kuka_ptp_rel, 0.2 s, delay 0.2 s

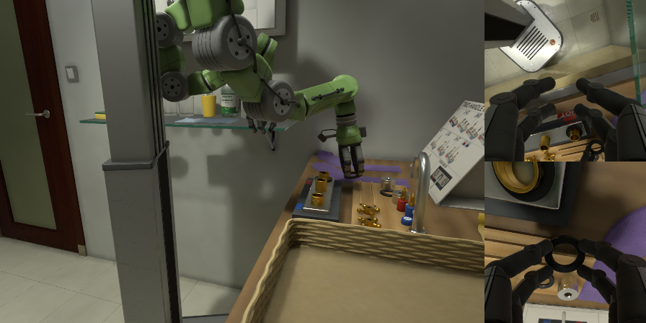R joints -34 13 22 65 136 112 100, 515 59 64, 18 -4 -98, 21 98 0, 30, tips 18 -22 146, 18 24 146, -18 22 146, -18 -24 146. L joints -10 -61 58 121 74 -164 -51, 244 170 190, 0 0 -100, 70 71 0, 24, tips 18 20 147, 18 -20 147, -18 -20 147, -18 20 147. Torso joints 834. Base. Camera 92 -827 345, 8 96 -26, 100 -8 -1

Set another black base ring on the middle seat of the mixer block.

R: PTP_REL {A1 0.53, A2 -5.48, A3 5.23, A4 4.70, A5 -3.72, A6 8.29, A7 -5.02}
R: GRIP(14.8)
L: PTP_REL {A1 -0.12, A2 -0.07, A3 -0.01, A4 0.09, A5 -0.05, A6 0.03, A7 0.08}
L: GRIP(24.0)
